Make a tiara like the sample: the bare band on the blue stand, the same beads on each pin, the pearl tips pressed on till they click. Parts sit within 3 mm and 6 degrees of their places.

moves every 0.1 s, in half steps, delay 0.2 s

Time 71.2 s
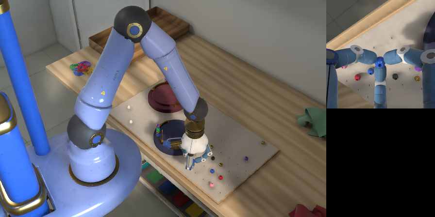C544 R522776471500600500527500596011t500485632i512507632m489506632e478644478

R475484527500462500500
R477482528502462501500
R477482528502464501500
R476484529500462500500
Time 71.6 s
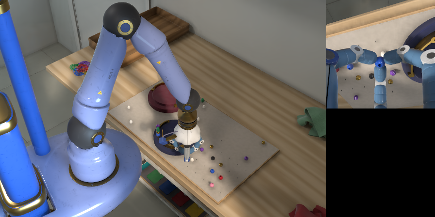C544 R516772477501600500499500600011t500485632i512507632m489506632e472641476

R476484529500462500500
R475484527499464502500
R475484527499464502500
R477484528500462500500
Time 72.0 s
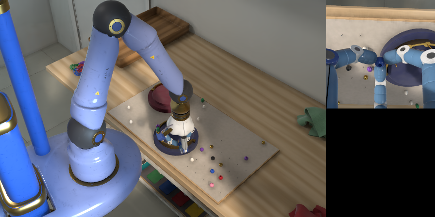C544 R511769484500600500470500595011t500485632i512507632m489506632e466638473

R477484528500462500500
R480486523500468500500
R483488518502476501500
R491492511502486501500
